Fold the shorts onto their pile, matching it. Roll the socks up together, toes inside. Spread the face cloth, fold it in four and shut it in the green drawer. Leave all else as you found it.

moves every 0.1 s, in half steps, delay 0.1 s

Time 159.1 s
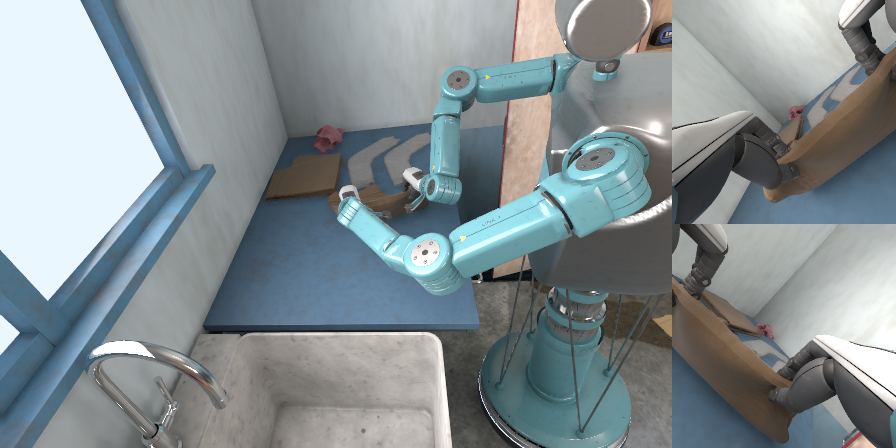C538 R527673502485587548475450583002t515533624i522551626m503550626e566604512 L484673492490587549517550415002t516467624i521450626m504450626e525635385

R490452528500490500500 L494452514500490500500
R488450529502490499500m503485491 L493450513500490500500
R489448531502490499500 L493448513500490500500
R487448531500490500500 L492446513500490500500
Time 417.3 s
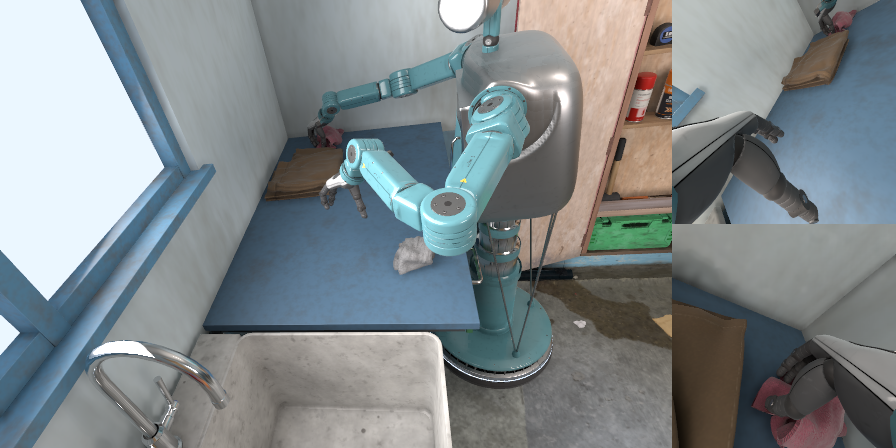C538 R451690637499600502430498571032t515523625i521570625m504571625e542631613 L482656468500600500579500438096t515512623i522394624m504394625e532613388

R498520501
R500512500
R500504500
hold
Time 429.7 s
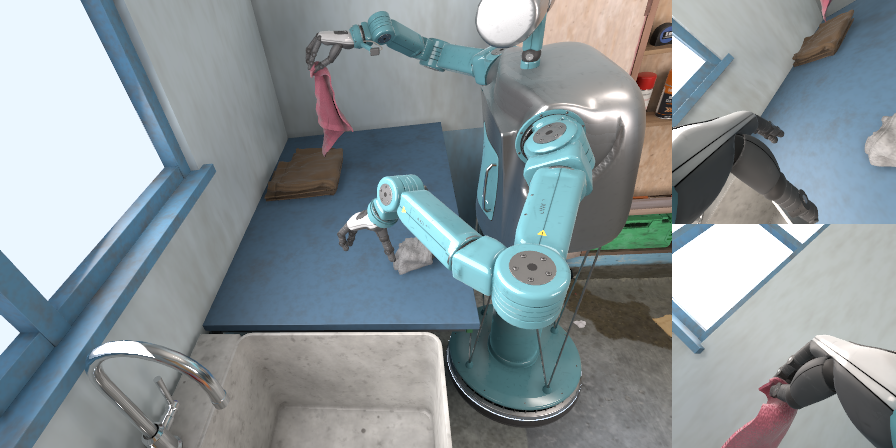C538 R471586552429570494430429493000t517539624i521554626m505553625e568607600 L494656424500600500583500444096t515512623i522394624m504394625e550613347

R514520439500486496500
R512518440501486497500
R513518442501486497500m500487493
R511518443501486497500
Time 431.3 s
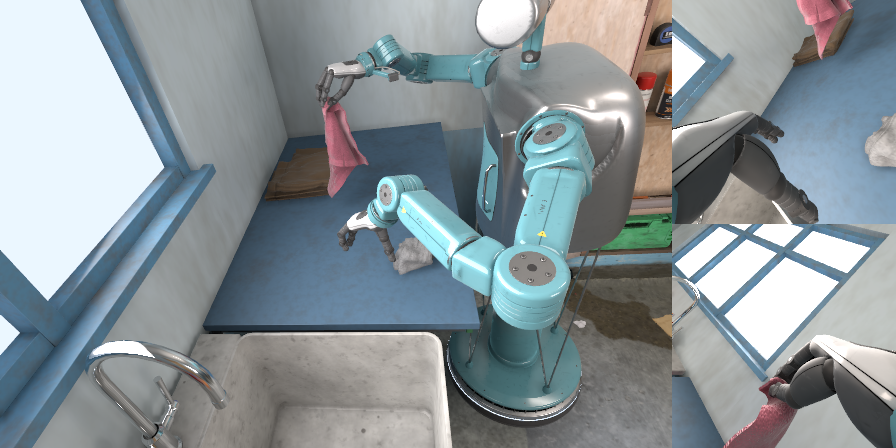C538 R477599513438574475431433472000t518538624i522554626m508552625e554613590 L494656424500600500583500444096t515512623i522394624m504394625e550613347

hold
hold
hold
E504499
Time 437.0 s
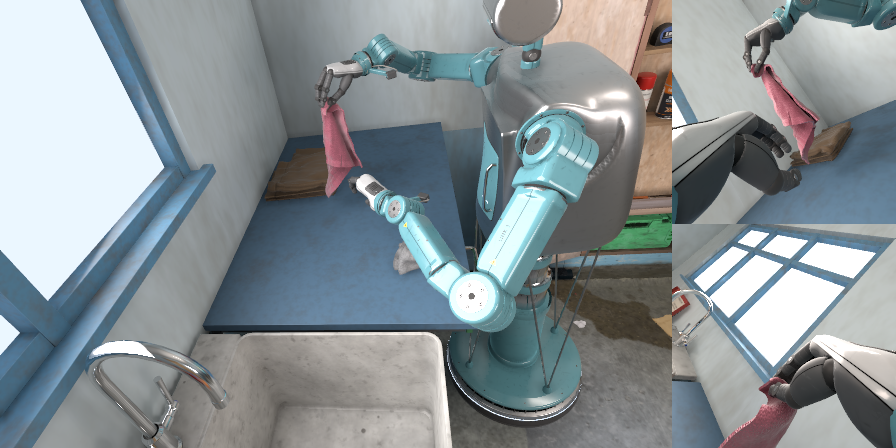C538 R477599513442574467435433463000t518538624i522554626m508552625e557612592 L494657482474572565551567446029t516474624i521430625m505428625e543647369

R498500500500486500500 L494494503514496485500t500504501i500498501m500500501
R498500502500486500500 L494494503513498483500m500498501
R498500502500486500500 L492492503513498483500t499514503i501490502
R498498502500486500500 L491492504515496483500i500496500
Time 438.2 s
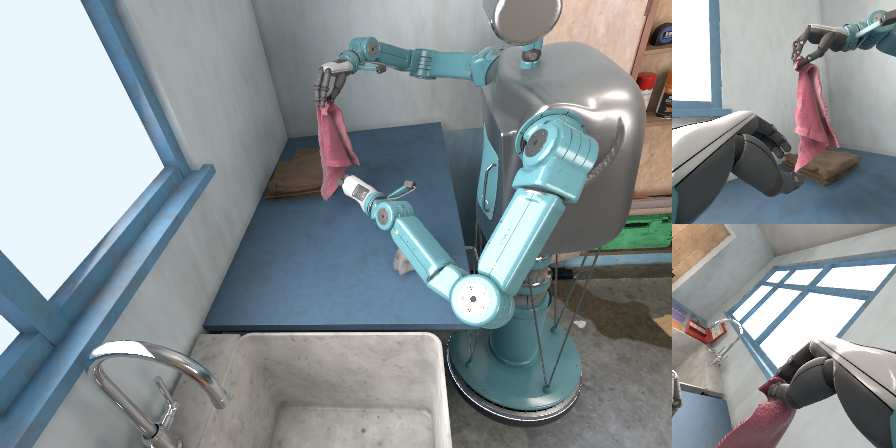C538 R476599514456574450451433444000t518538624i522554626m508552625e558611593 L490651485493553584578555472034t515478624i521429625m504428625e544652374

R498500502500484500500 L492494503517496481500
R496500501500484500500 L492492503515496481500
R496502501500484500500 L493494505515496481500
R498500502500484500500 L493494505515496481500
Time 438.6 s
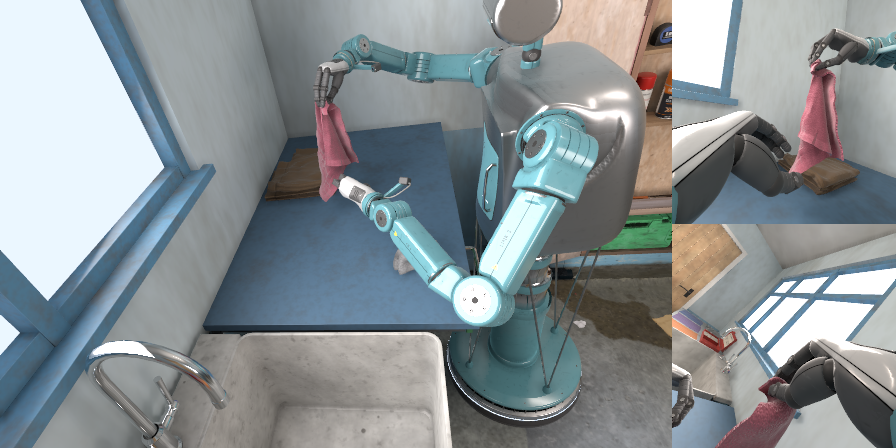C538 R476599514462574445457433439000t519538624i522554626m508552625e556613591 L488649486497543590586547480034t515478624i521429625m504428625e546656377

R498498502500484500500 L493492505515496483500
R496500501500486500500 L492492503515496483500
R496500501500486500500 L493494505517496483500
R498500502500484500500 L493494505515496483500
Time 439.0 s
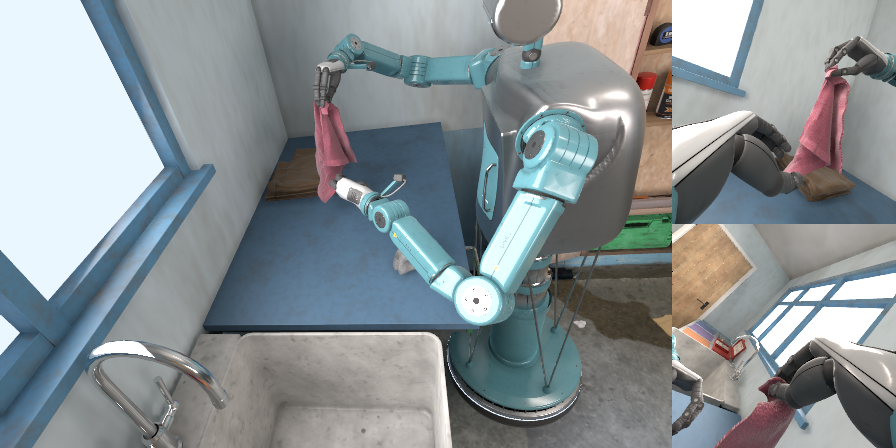C538 R475599514468574441465433435000t519538624i522554626m508552625e552614588 L487647487500533594592536488034t515478624i521429625m504428625e547659380

R498500502500484500500 L495494505515498483500
R496500501502486500500 L492492503515498483500
R496500501502488500500 L493492505513496483500
R498500500500486500500 L495494505513496483500
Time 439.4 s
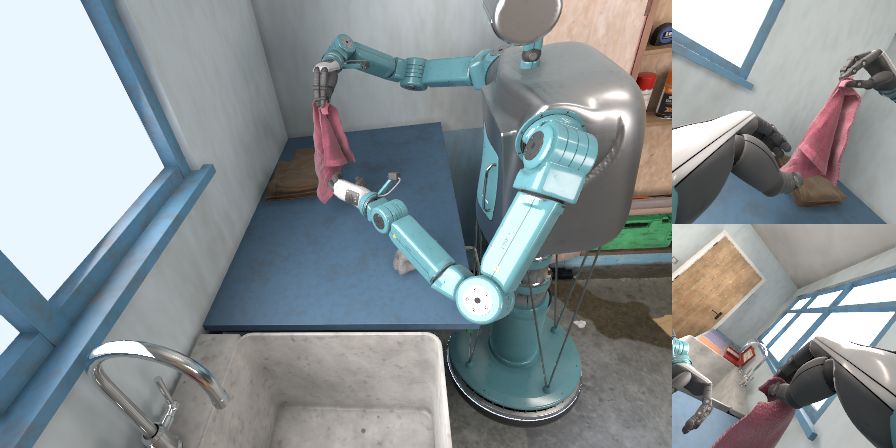C538 R475599514475574438472433431000t519538624i522554626m508552624e549615584 L485645489501522598597525493034t515478624i521429625m504428625e549662383

R498500502500486500500 L495496505513498483500
R498498500500488500500 L492496503514498485500
R498498500500488500500 L494494503512496486500e504510513
R498500500500488500500 L497494505512496486500
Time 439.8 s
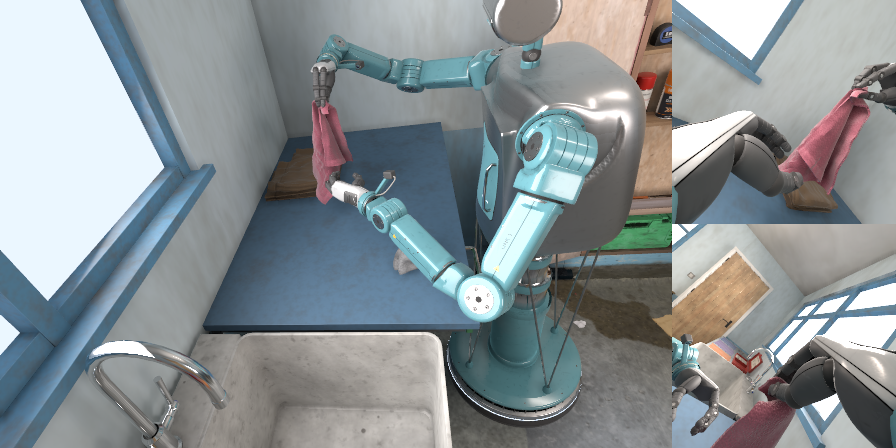C538 R475599514481574436479433429000t519538624i522554626m508552624e545614581 L484644490501512599599514497034t515478624i521429625m504428625e550664387

R498500500500488500500 L497494505512498486500
R498500500500490500500 L495496505512498488500
R496500501500490500500 L496496503510498488500
R498500500500490500500 L496496503508498490500
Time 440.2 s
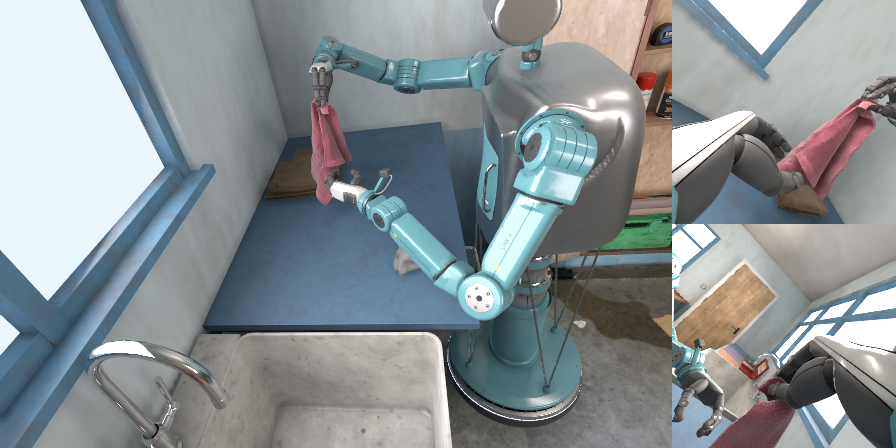C538 R475599514487574434485433427000t519538624i522554626m508552624e542613578 L483642490500503600600504500034t515478624i521429625m504428625e552666390

L498496502505498495500
hold
L500500500
hold
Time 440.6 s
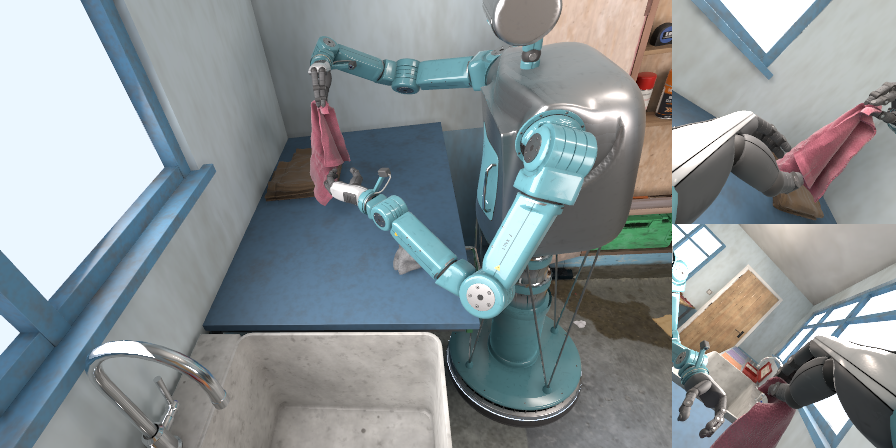C538 R475599514489574434488433427000t519538624i522554626m508552624e541613576 L483642491499500600600500501034t515478624i521429625m504428625e553668393

hold
hold
hold
hold
hold
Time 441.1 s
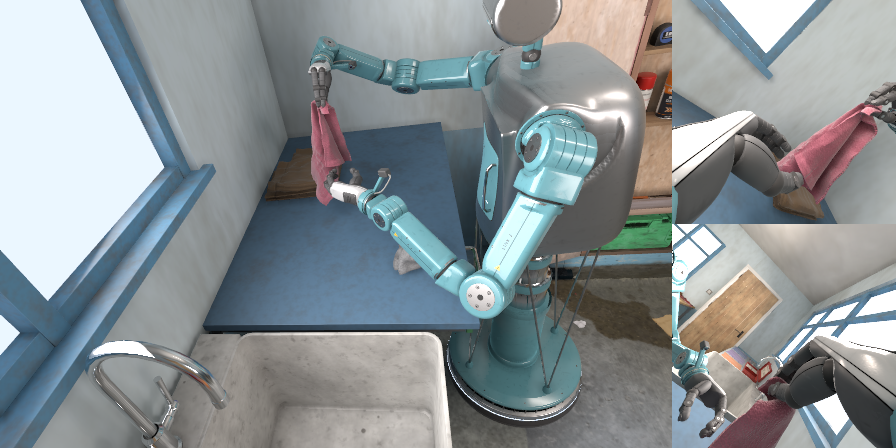C538 R475599514489574434488433427000t519538624i522554626m508552624e541613576 L483642491499500600600501501034t515478624i521429625m504428625e553668392

hold
hold
hold
hold
R494500499 L501500494494506503500t500502500i500498500m500498500
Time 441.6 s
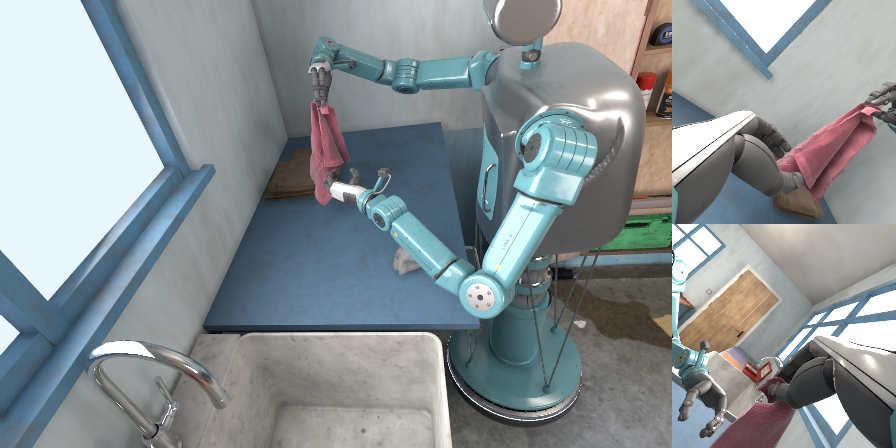C538 R475599514489574434488433427000t519538624i522554626m508552624e541613576 L483642491499500600600501501034t515478624i521429625m504428625e553668392

R489502498502500500500 L500502488487510508500t500505500i500495500m500495500
R487502496 L495502483484512511500
R487504496504500499500 L496502480484512511500
R489506496 L496502480482512511500
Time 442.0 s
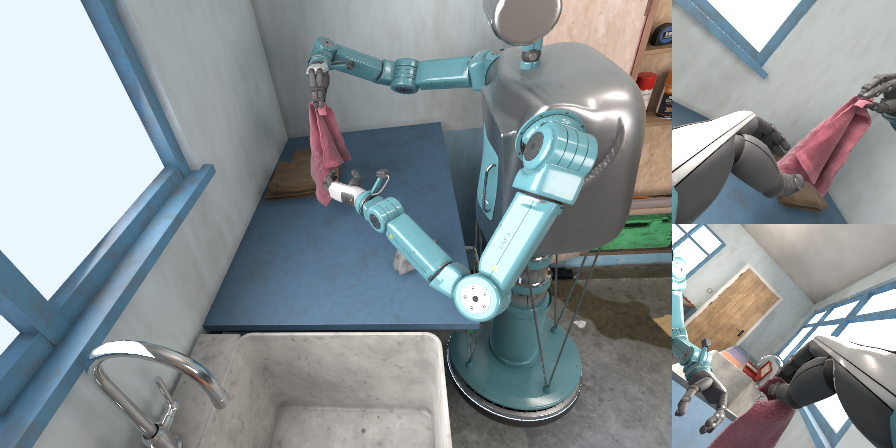C538 R473599514489575435487434426000t519538624i522554626m508552624e540612574 L483642489505508600600506495041t515481624i521425625m504425625e547662385

R489508496 L497502482482514513500
R487510496502500500500 L497502482482516513500
R487512496504500499500 L498500480480516514500
R489512496504500501500 L498500480480514514500
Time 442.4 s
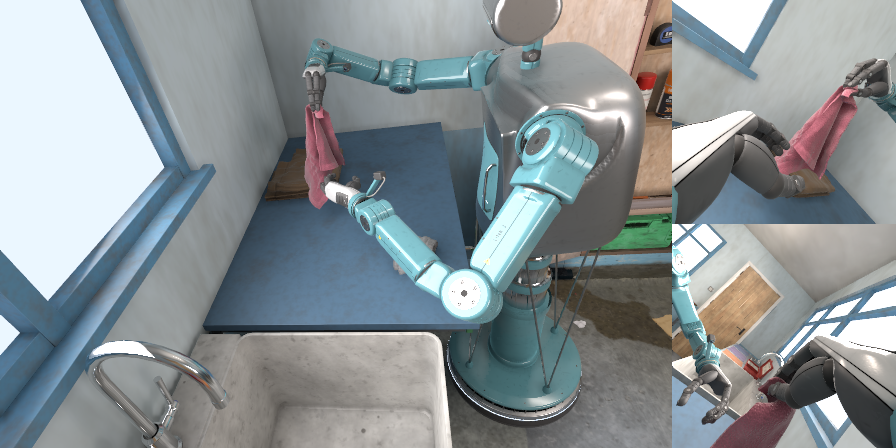C538 R470601513490576436487435425000t519538624i522554626m508552624e538611572 L482643485514521597598514483044t515482624i521424625m504423625e539648375

R491512497504500501500 L499502482480516514500
R491514497e497494496 L497502482478516514500e463396476
R491516497504500499500 L494502477478512514500e481432485
R493516497 L498502480480514514500e497478492
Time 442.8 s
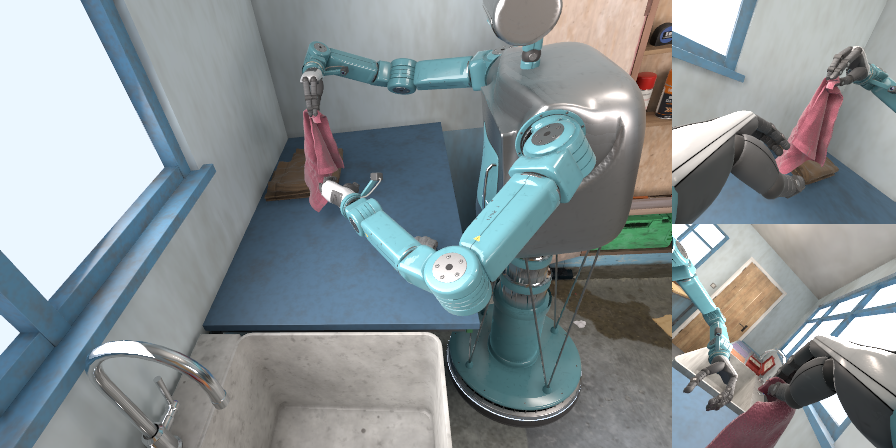C538 R468604512490578438487437423000t519538624i522554626m508552624e537610570 L482644480521538590593520470044t515482624i521424625m504423625e531627368

R495518497504500499500 L501502484480518514500e502500498
R495524497504500499500 L501500484480518516500e502502498
R497528496506500499500 L501500482480516516500e500498498
R497532494506500499500 L498502480478516514500
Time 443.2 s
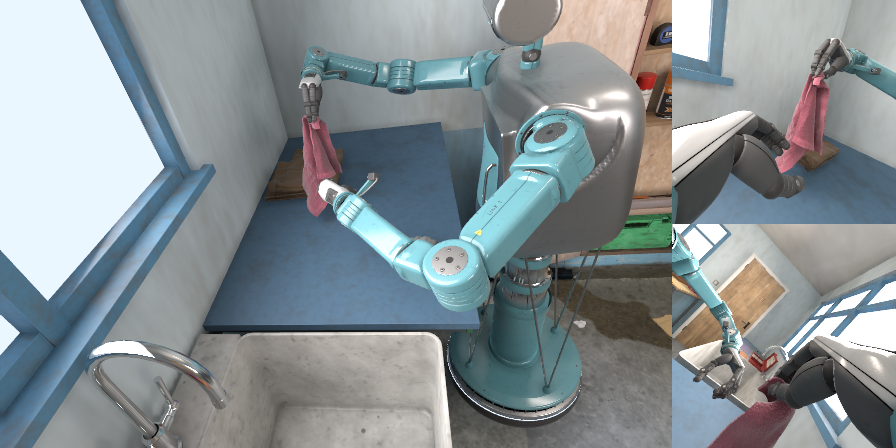C538 R467608512490580440487439422000t519538624i522554626m508552624e536610569 L482645476526553581587525456044t515482624i521424625m504423625e530624366

R497534496506500499500 L498502480478516514500
R498538498506500499500 L499502484480514514500
R498538498506500499500 L499502486480514514500
R502538498506500499500 L499502486482514513500
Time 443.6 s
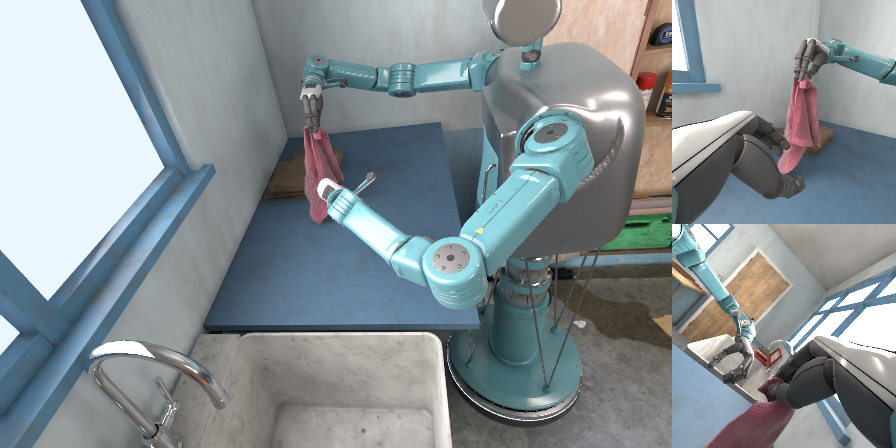C538 R466616511491582444486443419000t519538624i522554626m508552624e536613569 L482646471528567569578526443044t515482624i521424625m504423625e530622366

R508540497506500499500 L499502484486510511500
R516540497506500499500 L499502486489508508500
R522540496506500499500 L499500486489510508500
R528542497508500499500e523520524 L499500486487510508500
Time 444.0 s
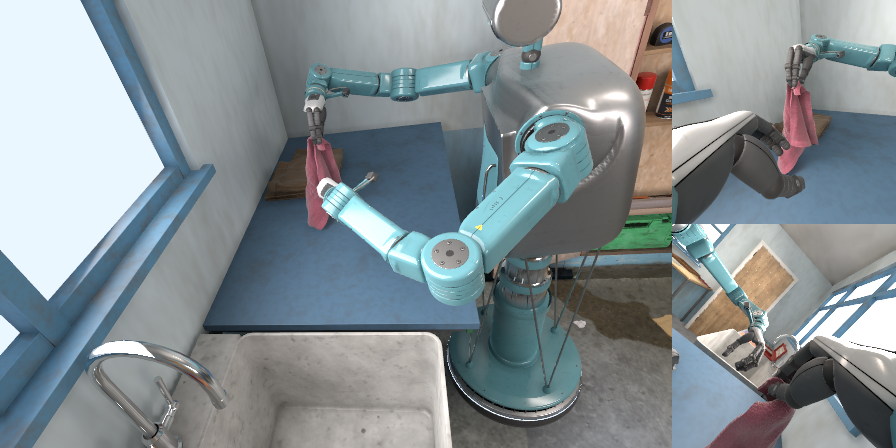C538 R468624511491585447486447417000t519538624i522554626m508552624e538617570 L482647468527577558571525434044t515482624i521424625m504423625e529620366

R534544496508498499500e525520528 L498500486487508508500
R538544495506498499500e527522528 L498502486487508508500
R540544495506500499500 L500502488489508508500
R542542495506500499500 L500500490489510508500
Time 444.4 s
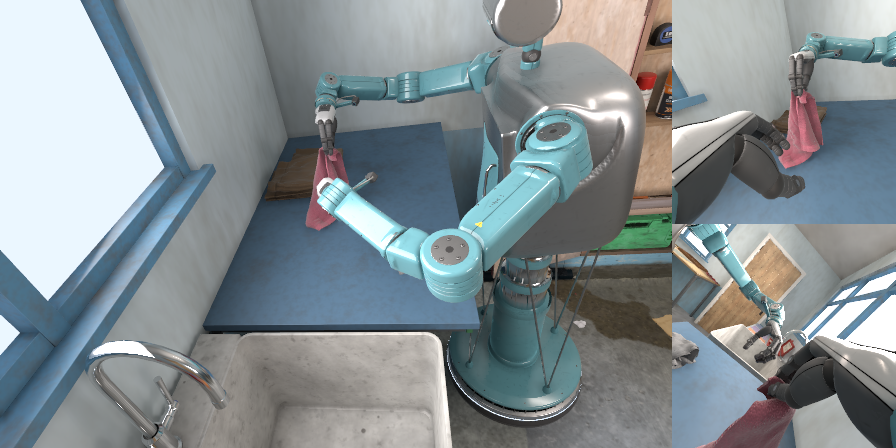C538 R475634510492587452486451414000t519538624i522554626m508552624e543622576 L481648464525583549565523427044t515482624i521424625m504423625e528618366

R545544492506500499500 L500502490487510508500
R545544492506500499500 L501502494487508508500
R544544494508500499500 L501502496487508508500
R542542495508498497500 L502502498487510508500
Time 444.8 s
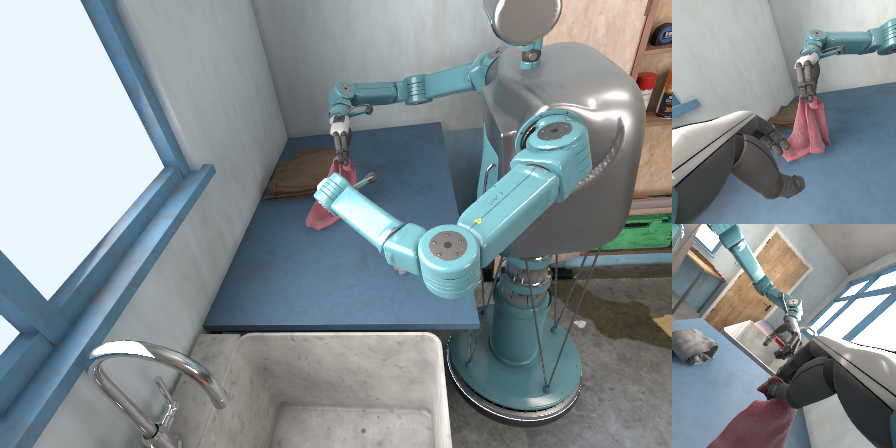C538 R484644509492589456485455412000t519538624i522554626m508552624e550628582 L481648462523589540558520421044t515482624i521424625m504423625e527616367

R539542493506498497500 L502502500490510510500
R537542493506500499500 L502508502492508512500
R536540496506500499500 L505512505494508513500
R536540496506500499500 L507516507496508513500
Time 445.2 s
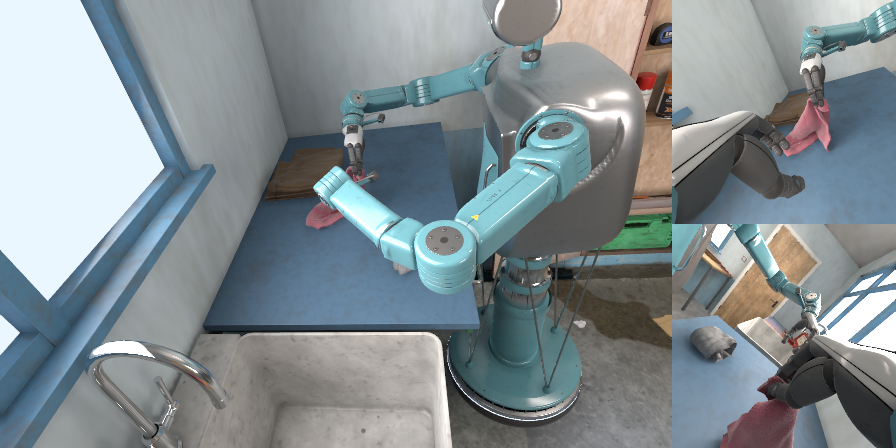C538 R493653507494592461485460410000t519538624i522554626m508551624e556631585 L481649461518593531551518416044t515482624i521424625m504423625e526615368

R535542494508500499500 L508522509496508513500
R537540493508500499500e521502515 L508526511494508513500
R538538495506500499500e521500515 L508526513494508513500
R536538496506498499500 L508526513496508513500
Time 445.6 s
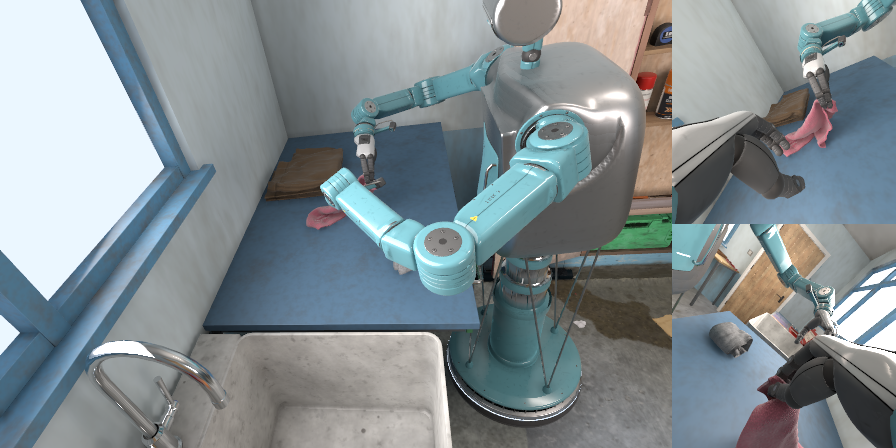C538 R501662506494594466484465408000t519538624i522554626m508551624e561633588 L483654463511596527544520412044t515482624i521424625m504423625e526616369

R535538494506498499500 L508526513496508513500
R533534494506500499500 L506524513496508513500
R533534494506500499500 L506522511494508513500
R532532496506500499500 L506518509494508513500
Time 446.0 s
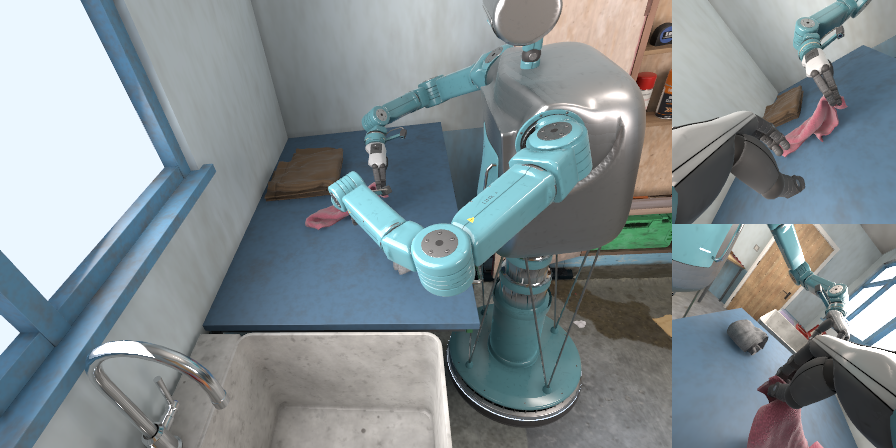C538 R509670505495595469485469406000t519538624i521554626m508551624e565634590 L484659466503597523537521409044t515482624i521424625m504423625e526618370

R531530494506500499500 L505512507496506513500e498496500
R530528495506500497500 L505508503497504509500
R526526495506500499500 L500504500497504507500
R526524495506500499500 L500502500
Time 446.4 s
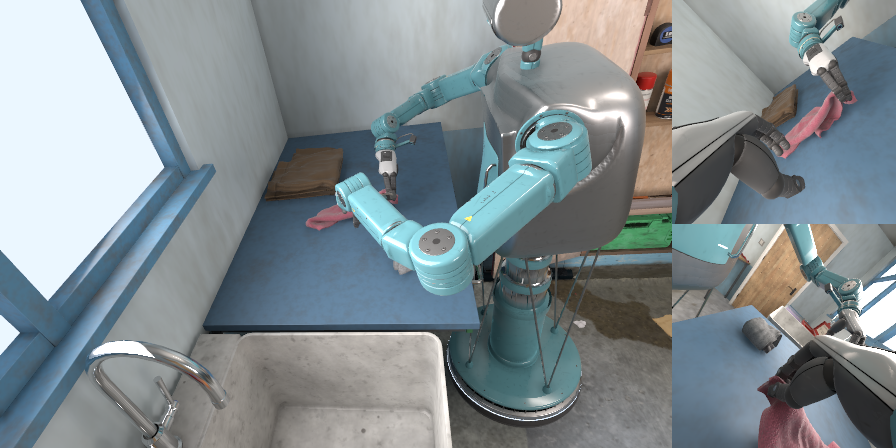C538 R515677504496596474484473405000t519538624i521554626m508551624e568635591 L485662467495598520531521407044t515482624i521424625m504423625e525618370

R526522497506500499500
R524520496506500499500
R522520496506500499500
R520518496506500499500
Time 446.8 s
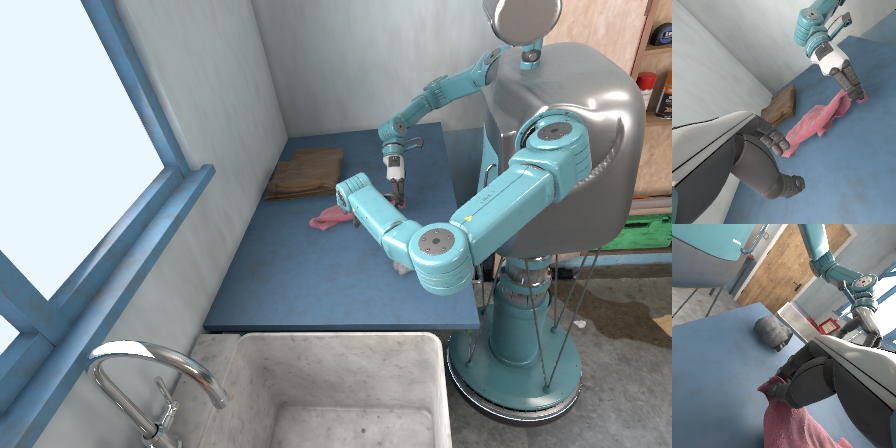C538 R521682504496597478484478404000t519538624i521554626m508551624e570636592 L485663467494598520529520407044t515482624i521424625m504423625e525618371

R520516496
R520516496504500499500
R518514497506500499500
R510508498
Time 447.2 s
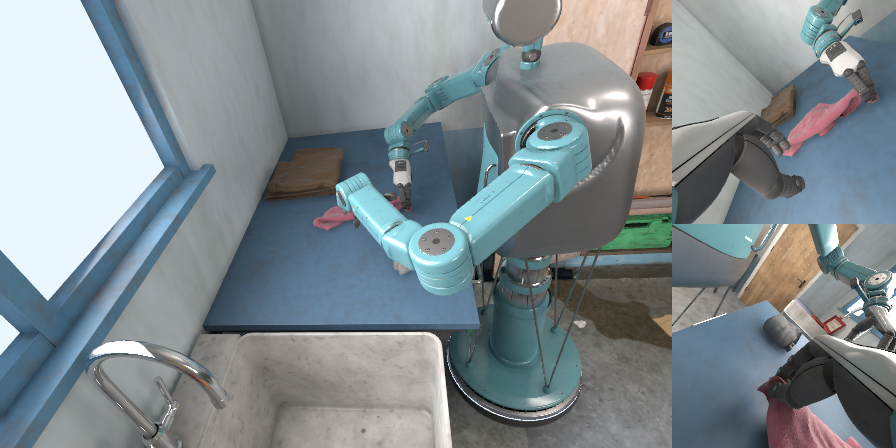C538 R525685503497598481484481403000t519538624i521554626m508551624e571637592 L485663467494598520529520407044t515482624i521424625m504423625e525618371

R504504499
hold
hold
hold
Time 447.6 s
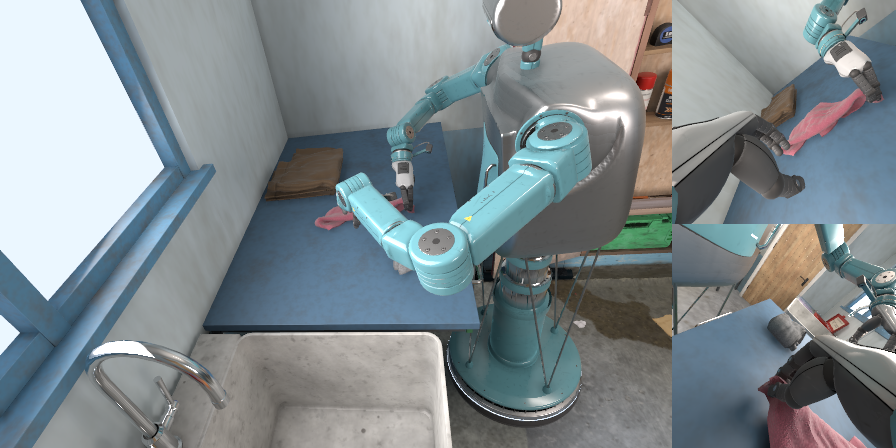C538 R527687503497598483484483403000t519538624i521554626m508551624e572638592 L485663467494598520529520407044t515482624i521424625m504423625e525618371

hold
hold
R500500502
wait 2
L502504524502504502500t500498500i500502500m500502500
L506510546506508501500t500495500m500501500
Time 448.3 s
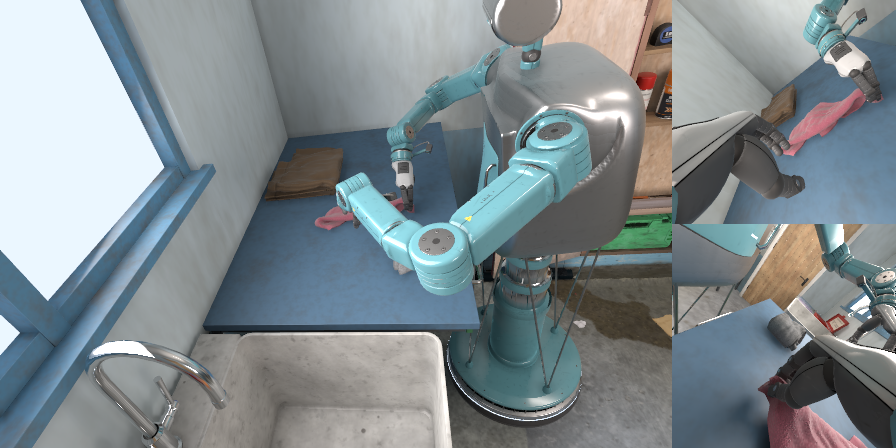C538 R527687503497598483484483403000t519538624i521554626m508551624e572637592 L485663467494598520529521407044t515482624i521424625m504423625e525618371

L506514558506510501500t501491499i500505499m500503499
L507516560506510501500t501500500i500501500m500501500
L507518562508510501500t500503500
L507520562508512501500
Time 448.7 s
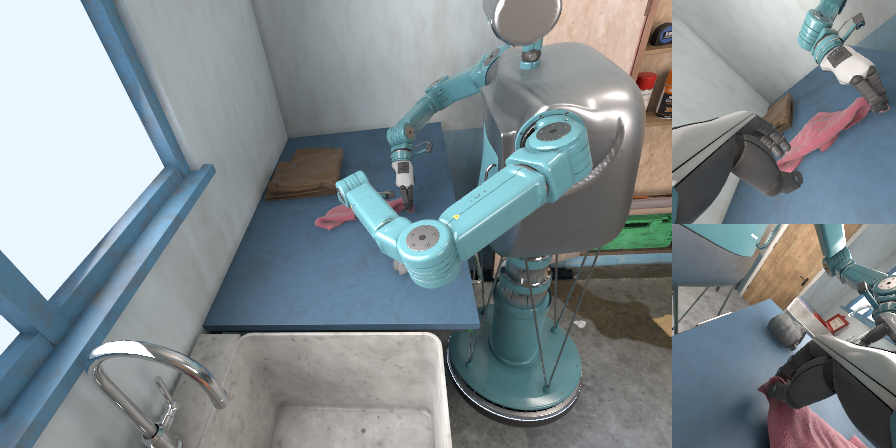C538 R527687503497598483484483403000t519538624i521554626m508551624e572637592 L486666480495597525522525406036t516477624i521427625m504426625e521622378

L507520560509512503500
L507520560509512503500
L506522556509514503500e492522546
L507524552511514502500e496524543
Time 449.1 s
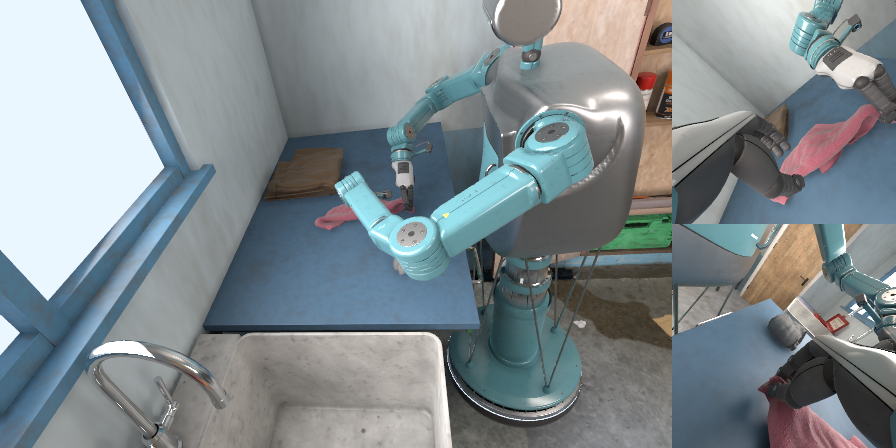C538 R527687503497598483484483403000t519538624i521554626m508551624e572637592 L488670494497595531513531406040t515481624i521426625m504425625e519628389

L506526546510514500500
L503524540510514500500
L502524534511514502500
L503526526509512503500
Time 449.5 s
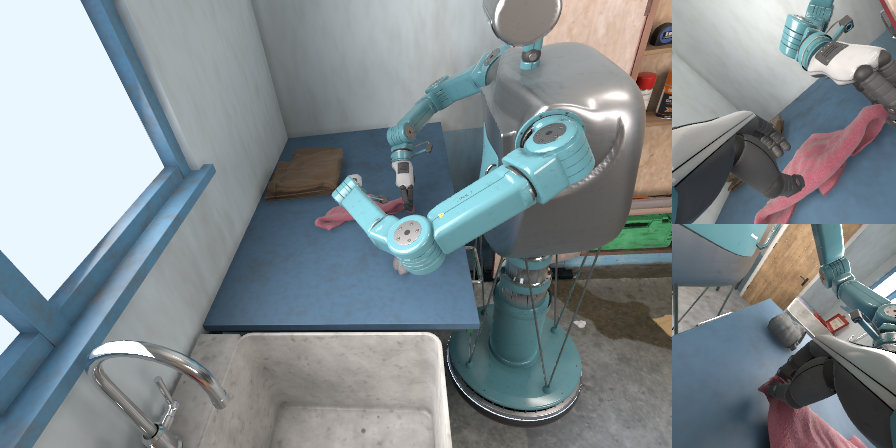C538 R527687503497598483484483403000t519538624i521554626m508551624e572637592 L489675503500592538502538408040t515481624i521426625m504425625e519634398

L502526520506510501500
L501526516504508501500
L500526512
L501524508
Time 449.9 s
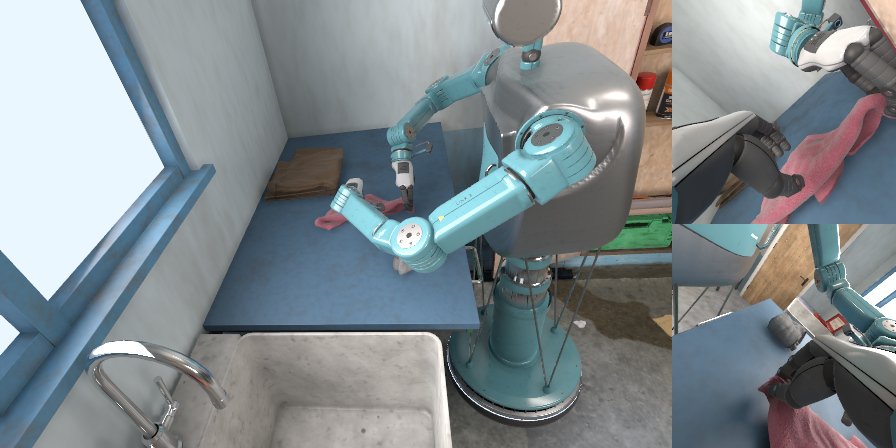C538 R527687503497598483484483403000t519538624i521554626m508551624e572637592 L489681508502591542496542410040t515481624i521426625m504425625e521640405

L501522506
L501522506
L499522504
L498520502
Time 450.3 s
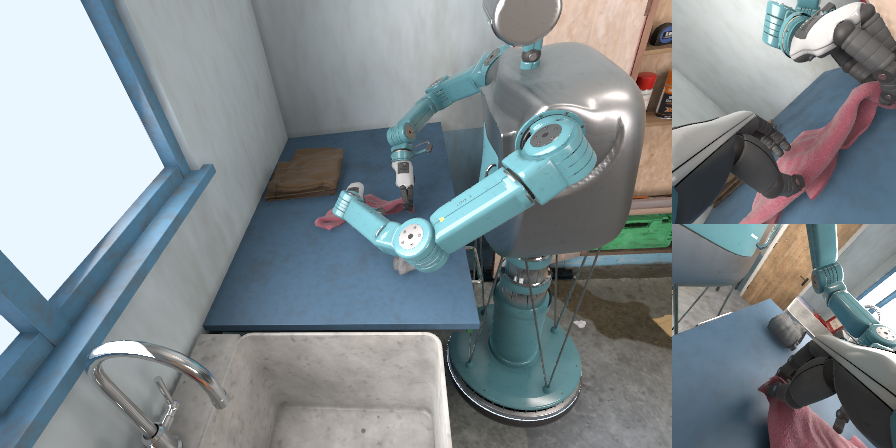C538 R527687503497598483484483403000t519538624i521554626m508551624e572637592 L490686509502591542496542410040t515481624i521426625m504425625e522643407

hold
hold
L500500500
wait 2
L500504500502500500500
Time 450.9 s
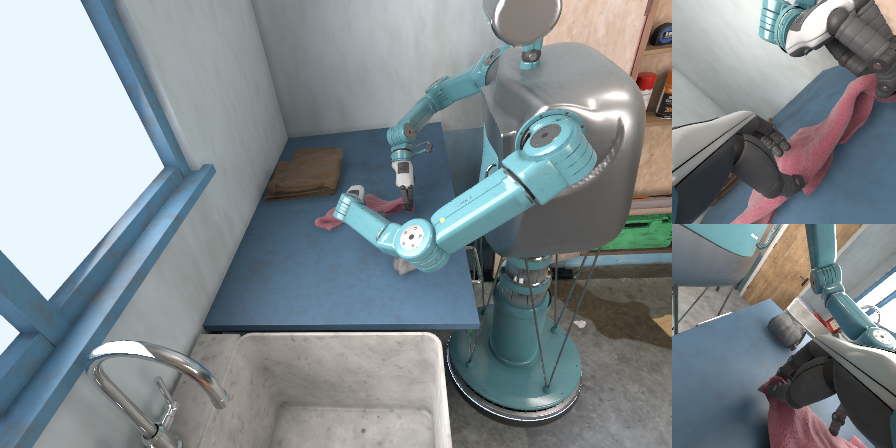C538 R527687503497598483484483403000t519538624i521554626m508551624e572637592 L489688509502591542496542410040t515481624i521426625m504425625e523644409

L498506500
L498508500
L498508500
L498508500
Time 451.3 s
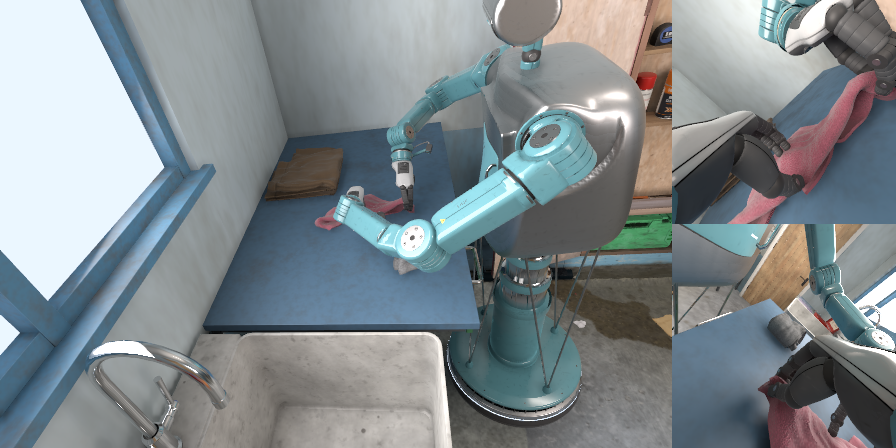C538 R527687503497598483484483403000t519538624i521554626m508551624e572637592 L489689509502590543496543410040t515481624i521426625m504425625e524645409

L498510500
R500500500
hold
Lt499503501
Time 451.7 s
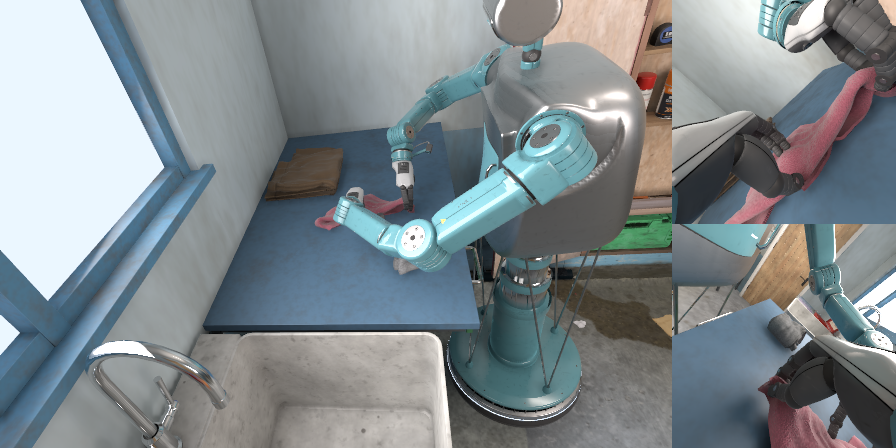C538 R527687503497598483484483403000t519538624i521554626m508551624e572637592 L489690509502590543496543410038t516479624i521426625m504425625e524645410

L500506500502500500500
hold
Lt498504501
hold
L499508494t498505500
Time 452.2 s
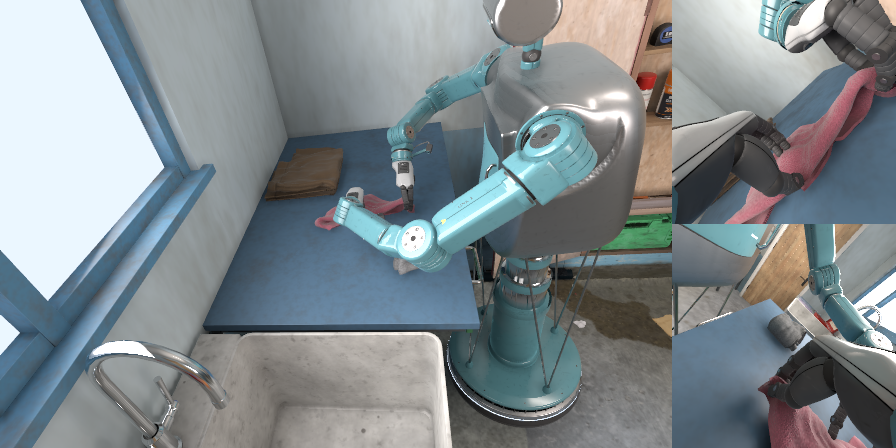C538 R527687503497598483484483403000t519538624i521554626m508551624e572637592 L489689509502590544496544410038t516479624i521426625m504425625e524646410

L496508489
L493508485t498506500
L491506481t499508501
L490506479
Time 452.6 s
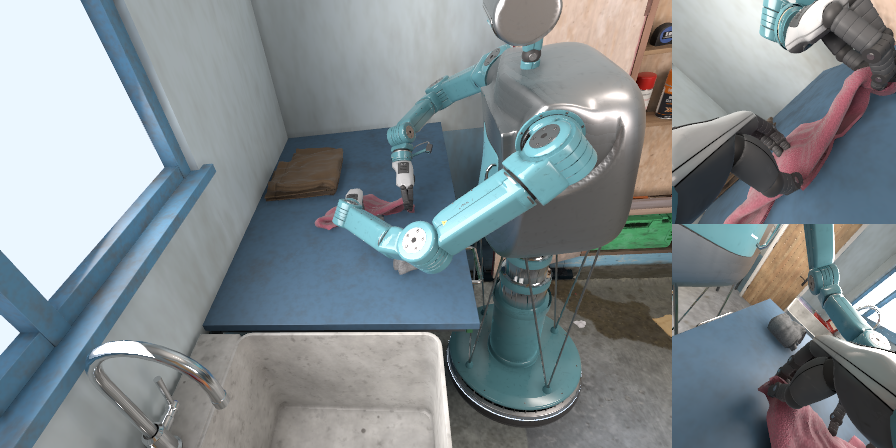C538 R527687503497598483484483403000t519538624i521554626m508552624e572637592 L488690507502590544496544410037t515478624i521426625m504425625e524646409

L490506479t499509501
L490506479
L488506480t499509501e498494488
L488506480t499510501
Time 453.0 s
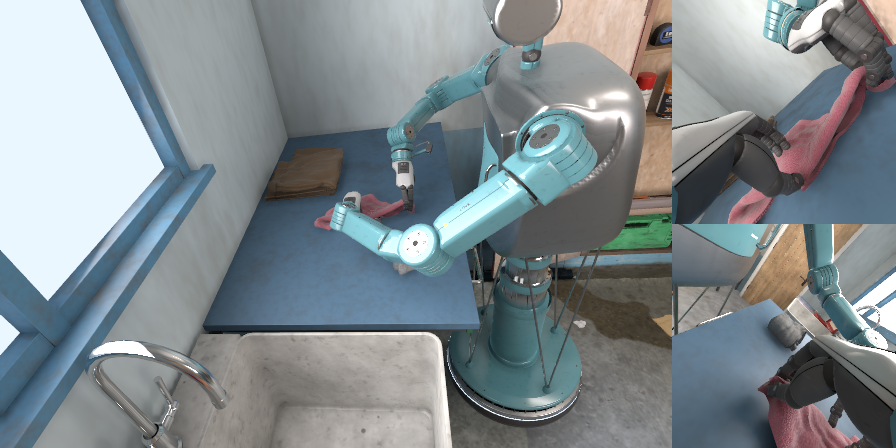C538 R527687503497598483484483403000t519538624i521554626m508552624e572637592 L486690504502590544496544410038t515478624i521426625m504425625e524646406

L490506479
L493508481t498510500
L493508483
Lt497510500
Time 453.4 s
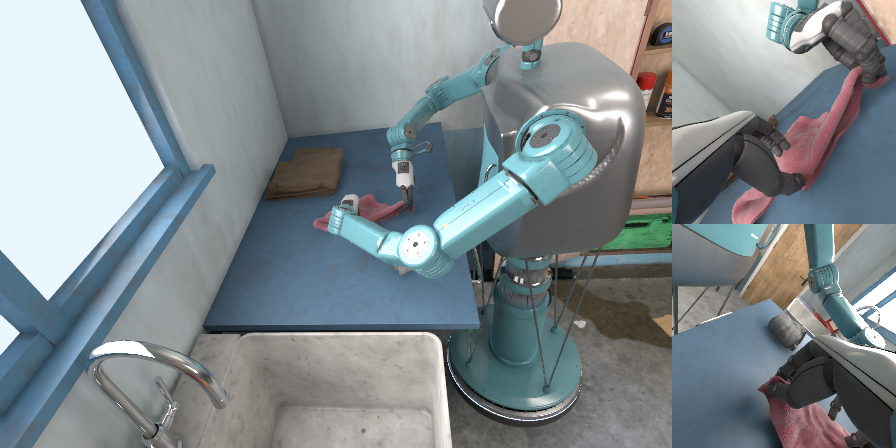C538 R527687503497598483484483403000t519538624i521554626m508552624e572637592 L485689500502590544496544410039t517480624i521426625m504425625e524645404

Lt496510501
hold
Lt495510501
hold
L497504494t495510500
L497498494
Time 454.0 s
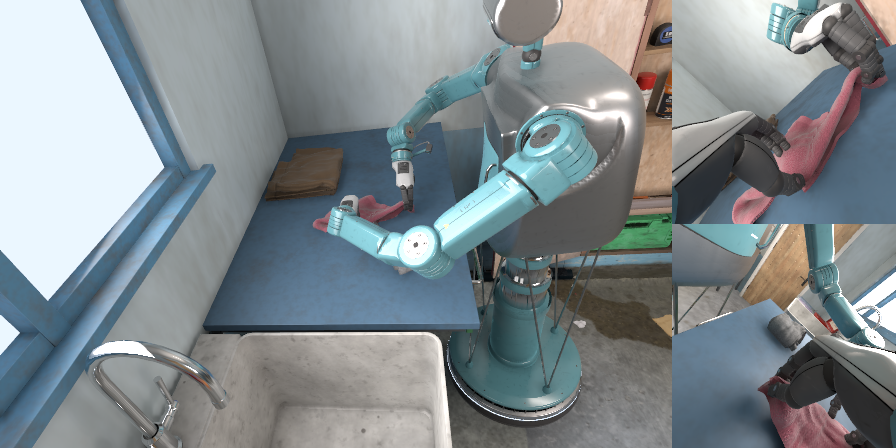C538 R527687503497598483484483403000t519538624i521554626m508552624e572637592 L484689500502590544496544410039t516480625i521426625m504425625e524645404

L497494496t495510500
L500488500t498504500
L500488498t500499500
L499490494t502494500
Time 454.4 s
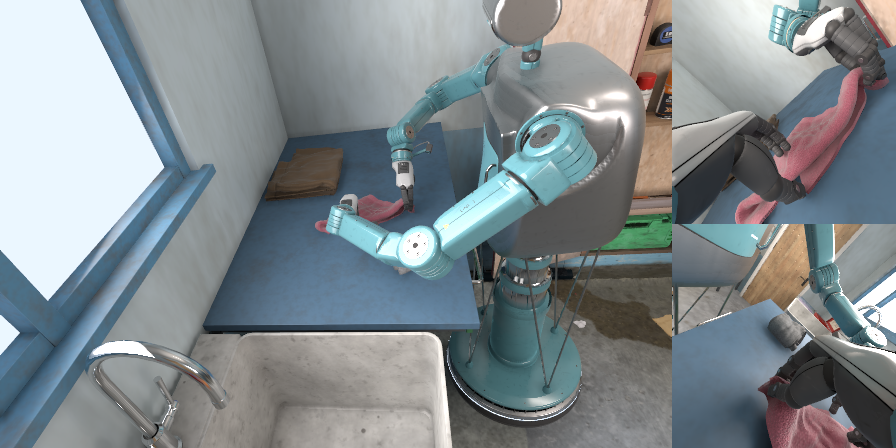C538 R527687503497598483484483403000t519538624i521554626m508552624e572637592 L484688499502590544496544410048t512489625i521426625m504425625e524644403

L498492490t503492500
L498494488
Lt502496500
hold
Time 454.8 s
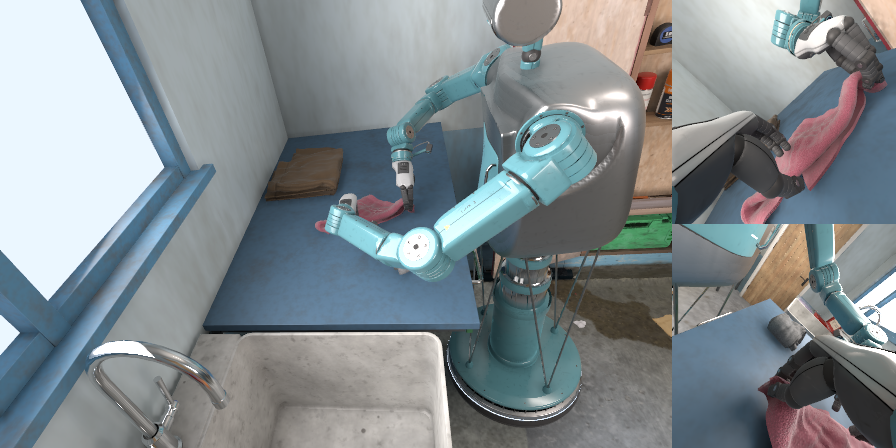C538 R527687503497598483484483403000t519538624i521554626m508552624e572637592 L484686497502590544496544410041t514482625i521426625m504425625e524644401

hold
hold
L507502503498502500500
L511502504498504500500
L511504506498504500500
